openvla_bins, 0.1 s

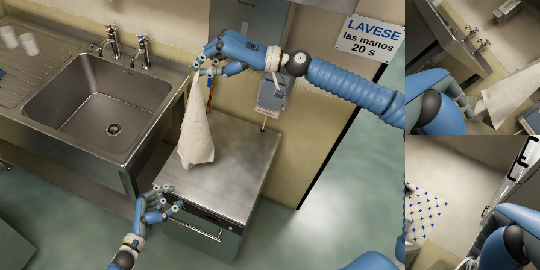R -7 -221 1090, -77 25 59, -59 -63 -51, 0, tips 27 63 196, 31 87 198, 11 72 101, -19 69 90. L -120 257 1358, 86 -33 39, 50 70 -51, 28, tips 26 -37 198, 27 -113 200, 11 -70 120, -18 -65 107. Camera 1335, 2 -60 -80

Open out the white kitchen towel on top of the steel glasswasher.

128 128 128 128 128 128 0 128 128 128 128 128 128 128 128 128 128 128 128 128 128 128 128 128 128 47 128 128 128 128 128 128 128 128 128 128 128 128
